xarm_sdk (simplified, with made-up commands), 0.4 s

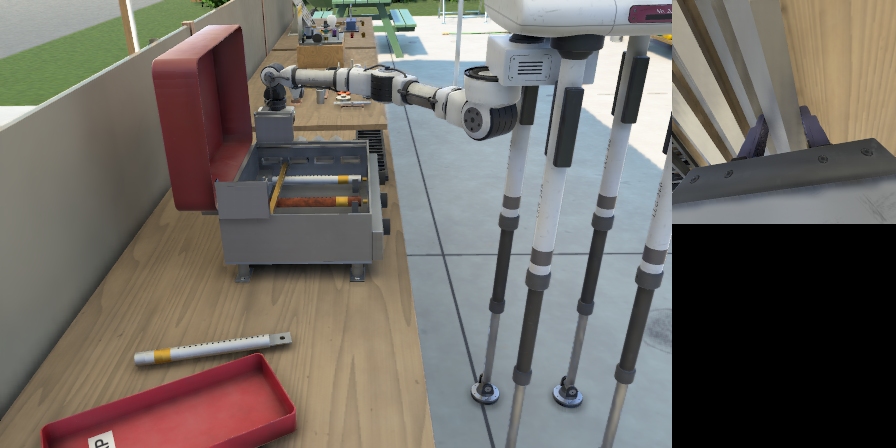R 821 -387 63, 0 1 -100, 100 1 0, 44. Base. Camera 545 1379 674, 5 -89 -45, -100 -4 -3
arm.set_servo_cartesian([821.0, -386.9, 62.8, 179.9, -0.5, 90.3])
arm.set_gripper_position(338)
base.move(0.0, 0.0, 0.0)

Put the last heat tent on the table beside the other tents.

arm.set_servo_cartesian([837.1, -385.0, 12.0, 179.8, -0.5, 90.0])
arm.set_gripper_position(431)
base.move(-0.1, 0.0, 0.0)
